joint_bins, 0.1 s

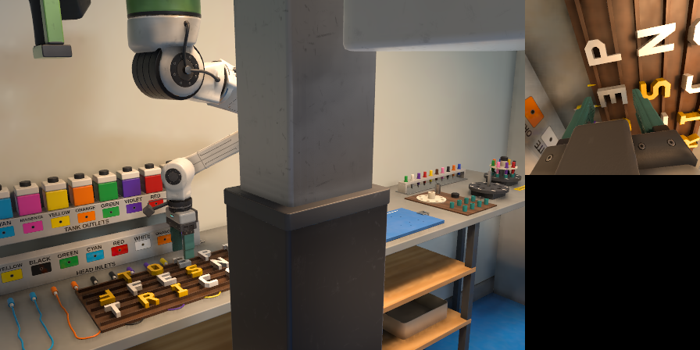R joints 81 76 -128 114 -121 63 -45, 592 -120 907, 0 0 -100, -100 -1 0, 64. Torso joints 606. Base. Camera -542 381 1406, 80 -55 -23, -57 -82 -2

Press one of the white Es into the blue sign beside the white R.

128 128 128 128 128 128 128 173 128 128 128 128
